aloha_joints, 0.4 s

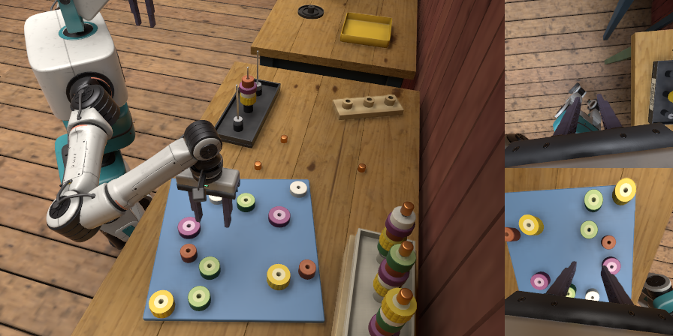R joints 108 113 -83 111 -88 114 -54, 224 -562 98, 0 1 -100, -79 61 0, 60. L joints 139 51 -93 121 -46 102 -54, 283 193 240, 1 0 -100, 79 -62 1, 40. Torso joints 385. Base. Camera 76 -1103 870, 29 62 -73, 91 -42 0
[2.421, 0.886, -1.628, 2.118, -0.800, 1.786, -0.934, 0.31, 1.891, 1.972, -1.453, 1.937, -1.532, 1.996, -0.944, 0.47, 0.385, 0.000, 0.000, 0.000]

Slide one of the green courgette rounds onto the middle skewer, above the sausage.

[2.426, 0.884, -1.632, 2.114, -0.798, 1.787, -0.936, 0.31, 1.532, 2.104, -1.265, 1.708, -1.514, 1.840, -1.183, 0.47, 0.383, 0.000, 0.000, 0.000]
